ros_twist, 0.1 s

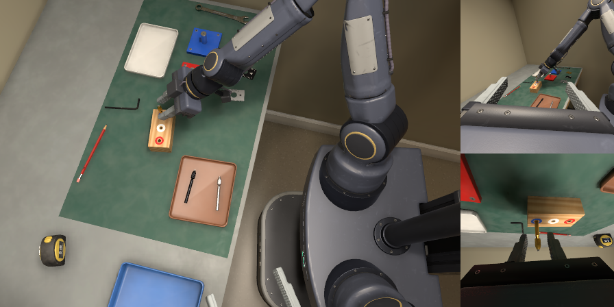R 546 -295 83, 70 12 -70, -16 99 0, 37. L 330 125 308, 39 -92 -7, -89 -36 -26, 110. Camera 359 109 919, 1 -33 -95, -100 -4 0

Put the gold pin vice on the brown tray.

right_twist: {linear: {x: 0.000, y: 0.000, z: 0.000}, angular: {x: 0.00, y: 0.00, z: 0.00}}
right_gripper: {position: 0.000}
left_twist: {linear: {x: 0.000, y: 0.000, z: 0.000}, angular: {x: 0.00, y: 0.00, z: 0.00}}
left_gripper: {position: 0.110}
